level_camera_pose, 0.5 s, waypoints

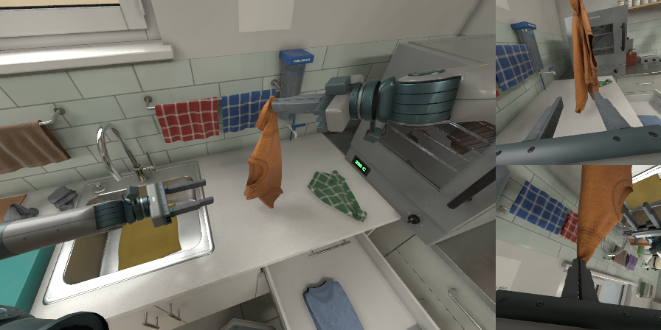R 75 226 430, -73 35 58, -57 16 -81, 3. L -137 504 381, 88 18 44, 45 0 -89, 68. Base. Head 8 45. Camera 1629, 0 71 71, 100 0 0
R519557357427535558443516419003 L466626345588518544545500411068 B500500500 E500500

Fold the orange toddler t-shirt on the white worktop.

R519557357427534559443517419005
